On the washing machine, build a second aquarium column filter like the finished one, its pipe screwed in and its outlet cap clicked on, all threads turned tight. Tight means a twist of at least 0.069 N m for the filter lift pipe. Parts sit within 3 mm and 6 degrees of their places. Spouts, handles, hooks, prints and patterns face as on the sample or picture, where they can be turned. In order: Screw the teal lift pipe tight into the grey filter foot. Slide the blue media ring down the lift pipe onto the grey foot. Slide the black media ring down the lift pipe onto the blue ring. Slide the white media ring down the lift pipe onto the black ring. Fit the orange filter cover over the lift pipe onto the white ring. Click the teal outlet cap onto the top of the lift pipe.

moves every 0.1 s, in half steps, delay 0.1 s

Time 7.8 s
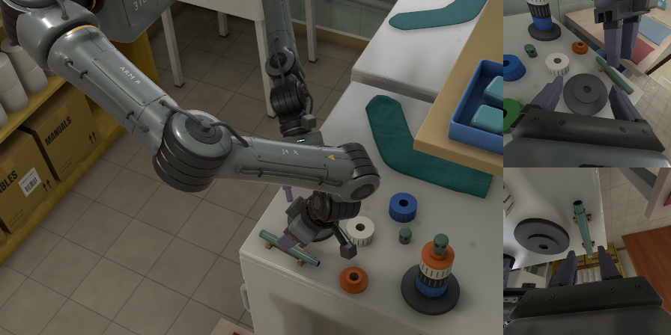C549 R497770436459587529441500419040e465669405 L510770459517553417402500480086e495714591

L500502496
hold
hold
R500514502e504500506 L500504500
R496530504e510502512 L500510498
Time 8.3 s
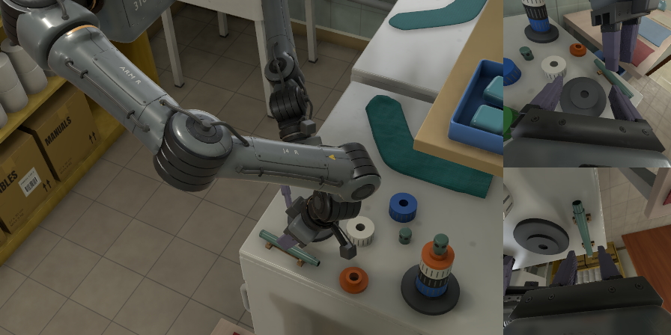C549 R497770436460587529441500419040e465669405 L510770457517553417402500480086e495715589

R494544504e513508520 L500520494
R492550502500500500470e511514522 L502526490
R494546504 L504530490
R496534504 L504528490500500500469
R498518500 L502522494
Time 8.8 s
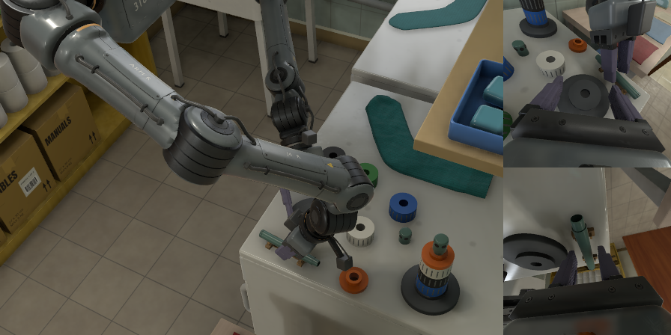C549 R495782437459586530441500419040e468672410 L510777454517553417402500480086e494717586

L502512494
L500506496
L500502500
hold
R500500500500500500493
R500500502500500500504
